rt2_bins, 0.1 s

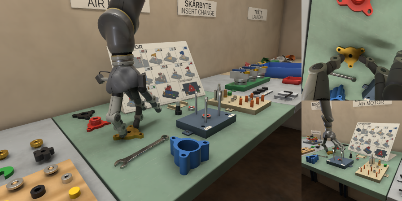R 617 174 31, 0 0 -100, 36 -93 0, 41, tips 0 -33 176, 30 125 157, 0 31 178, -30 125 157. Base. Camera 180 424 250, 76 -58 -28, -62 -78 -7

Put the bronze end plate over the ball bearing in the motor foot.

0 128 128 128 128 128 128 204 128 128 128 128 128 128 128 128 128 128 128 128 128 128 128
